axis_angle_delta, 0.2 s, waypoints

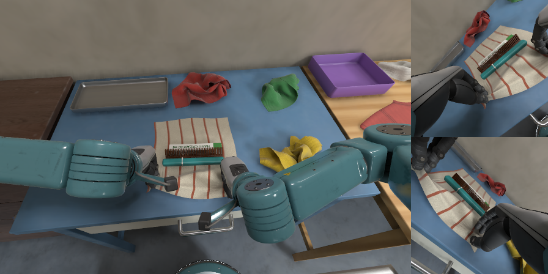R 355 -83 794, 2 0 -100, 100 0 2, 19, tips 16 32 123, 21 66 125, 4 65 125. L 375 102 824, -17 0 -99, -99 0 17, 0, tips 17 -40 126, 24 -51 126, 4 -47 125. Base. Head -6 54. Camera 179 -7 1261, 58 -6 -81, -10 -99 0

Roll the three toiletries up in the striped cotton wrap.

right position: 0.1 -0.1 0.4; rotation: 0.18 -0.31 -0.93 0.4; gripper: 3.2; thumb: -0.1 -0.9 0.1; index: 0.0 0.5 0.1; middle: 0.0 0.6 0.0
left position: 0.0 0.0 0.0; thumb: 0.0 -2.1 -0.8; index: -0.4 1.4 -0.6; middle: 0.0 0.6 -0.3
base: 0.0 0.0 0.0
